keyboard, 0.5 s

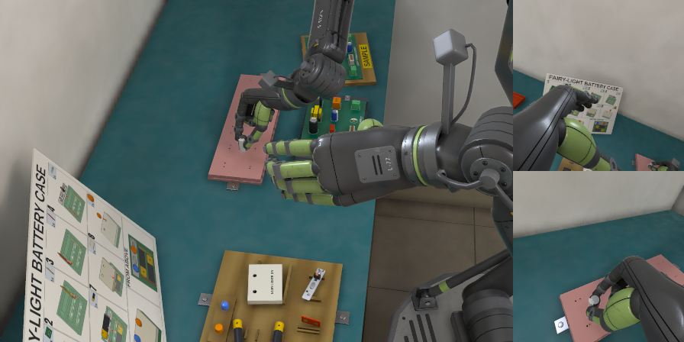R -74 947 1033, -41 87 -27, -56 0 83, 6, tips 15 31 125, 16 59 126, 7 44 67, -10 40 59, -21 40 54. L 45 560 602, -27 55 79, 94 -1 33, 96, tips 15 12 123, 21 -106 124, 4 -106 125, -13 -107 122, -28 -104 102. Base. Camera 1022, -4 71 70, 100 5 0

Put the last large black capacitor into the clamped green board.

R> d98 f2 w22 x6 ring -1 1 -1
